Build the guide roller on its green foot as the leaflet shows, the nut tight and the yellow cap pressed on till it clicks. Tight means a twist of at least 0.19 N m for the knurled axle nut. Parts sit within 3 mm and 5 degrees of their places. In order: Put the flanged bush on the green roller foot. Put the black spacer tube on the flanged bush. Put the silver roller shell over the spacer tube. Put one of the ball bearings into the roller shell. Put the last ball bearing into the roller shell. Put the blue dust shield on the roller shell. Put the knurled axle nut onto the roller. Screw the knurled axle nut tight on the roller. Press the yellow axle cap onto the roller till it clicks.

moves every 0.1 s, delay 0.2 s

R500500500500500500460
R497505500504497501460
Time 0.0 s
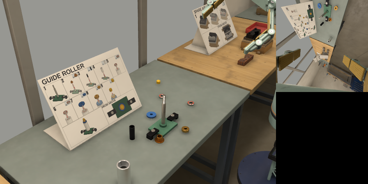C532 R567589483424557468560540431176e699461563

R492513501510493502460
R485526501517489503460
R479537502522485503460
R475544503526481503460
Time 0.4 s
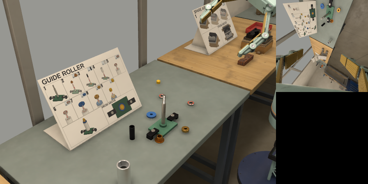C532 R564593483425558468563548439152e697461562

R473546504527479503460
R474546504526478504460
R473547503526478504460
R473547504526476504460
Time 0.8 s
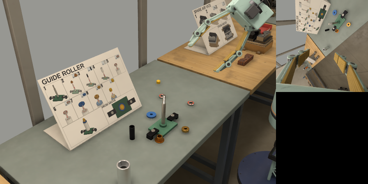C532 R555608484430565470572565475111e679464551

R474546503526474504460
R474545504525473504460
R475544503525472504460
R476545503524472504473
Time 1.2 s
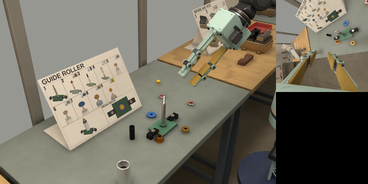C532 R543630485437573472565569533046e657470541

R477547503523472504500
R478549503522472504500
R479549503520472504500
R480549503519471503500
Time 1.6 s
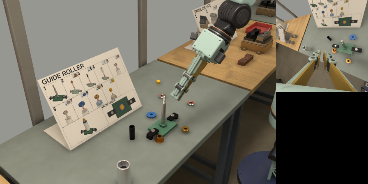C532 R534647486443578474542555572012e636480535

R480550503519471503500
R482548502519470504500
R484544502518468505500
R487534502516470505500
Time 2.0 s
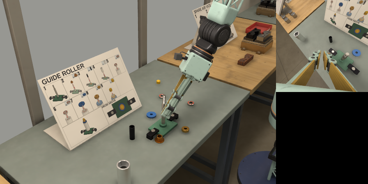C532 R524671487452584475498528596012e616493530

R491524501514473505500
R496513500511480504500
R498505501507487503500
R499502500503493502500
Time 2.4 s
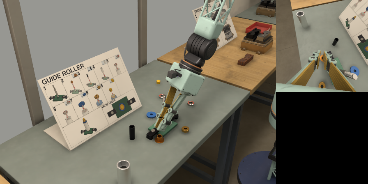C532 R519684488457586474456505590012e603504528

hold
hold
hold
R498509502
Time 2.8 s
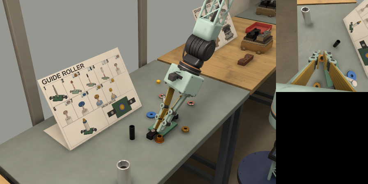C532 R519685488457587474448500586012e602505528

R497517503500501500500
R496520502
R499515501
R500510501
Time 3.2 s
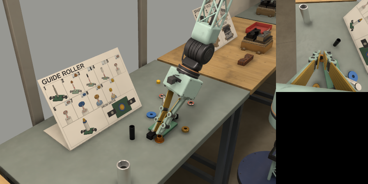C532 R518690489457587475449500586012e599507527

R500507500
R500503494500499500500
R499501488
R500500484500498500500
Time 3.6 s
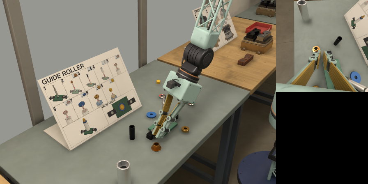C532 R518694489457586474449500586012e596511526

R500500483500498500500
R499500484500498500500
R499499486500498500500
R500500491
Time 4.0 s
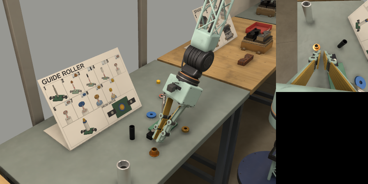C532 R518694482458587474447500585012e596512523

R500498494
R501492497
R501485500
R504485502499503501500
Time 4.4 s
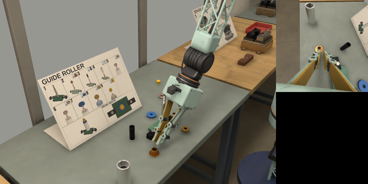C532 R518693478458587473446500584012e597512520

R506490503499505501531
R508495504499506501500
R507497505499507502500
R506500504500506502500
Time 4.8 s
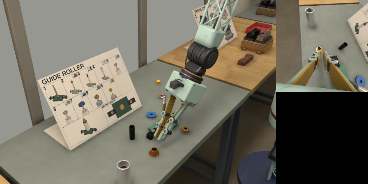C532 R520688479456586474450500586012e601508521

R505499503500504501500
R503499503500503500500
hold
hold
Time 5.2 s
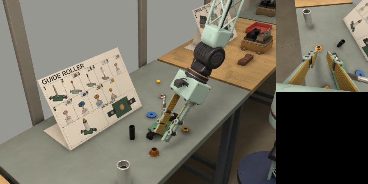C532 R522687481452585476456500590043e603507520

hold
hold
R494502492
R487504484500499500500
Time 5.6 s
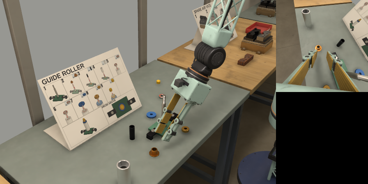C532 R522687481452585477457500590043e603507520

R480510477500498500500
R479513476500498501500
R484516482
R492517491
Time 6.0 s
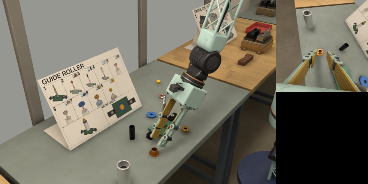C532 R516690474453585476456500590043e601510517

R497512498
R500508499
hold
hold
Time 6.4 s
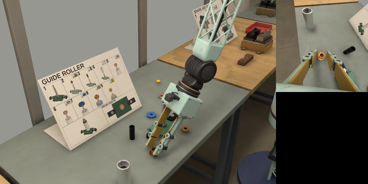C532 R513696470452585476455500589043e597516512

hold
R500500500500500500460
R500500500500500500460
R500500500500500500460
R500500500500500500460
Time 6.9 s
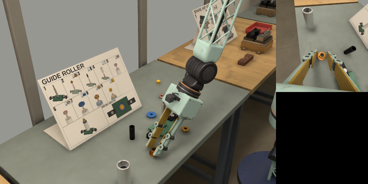C532 R513696470452584476455500589043e596517512

hold
hold
hold
hold
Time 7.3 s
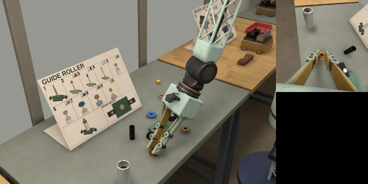C532 R513696470452584476455500589023e596517512

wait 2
R500498500
R500494500e499494501
R500487500e499487501
R499479500e500480501
R500474500e502475502
R500472500e503474502
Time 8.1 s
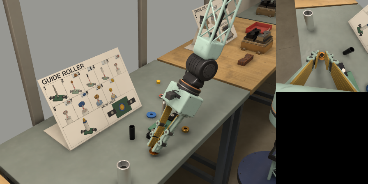C532 R513694470452584476455500589023e596514512

R500475500e501476501
R500478500e500478501
R500480500e499480500
R500480500e499480500
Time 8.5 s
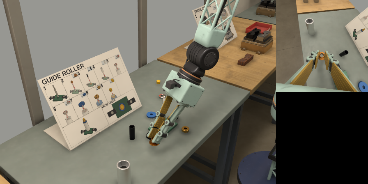C532 R513682470452584476455500589023e597504513

R500479500e499479501
R500478500e500478501
R500478500e500478501
R500479500e499479500
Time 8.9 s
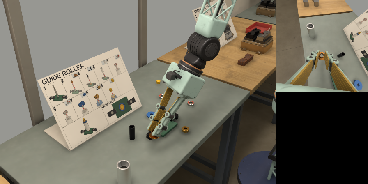C532 R513673470452584476455500589023e597495513

R500480500e498479500
R500483500e496482499
R500490500e497488499
R500496500
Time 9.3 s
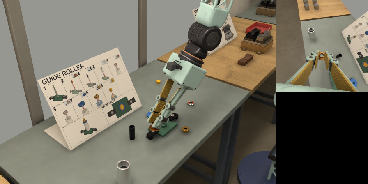C532 R513664470452584476455500589023e597486513

hold
hold
hold
hold
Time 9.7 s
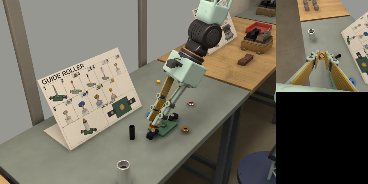C532 R513663470452584476455500589023e596483512

R503496509
R506491520500502500500
R510485533499503500500
R513483541500504500500
R514483546500505499500
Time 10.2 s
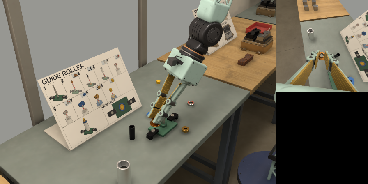C532 R514661474451584476456500590023e597481514

R515484548501506499500
R514487549501506499500
R514491547502506499500
R511495539502506499500
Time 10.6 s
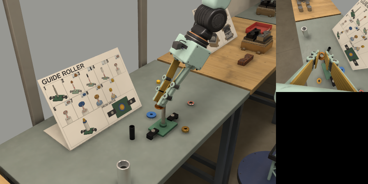C532 R520654492450584478462501592023e601473526

R508499529502505499500
R505500517
R502500509
R501500503
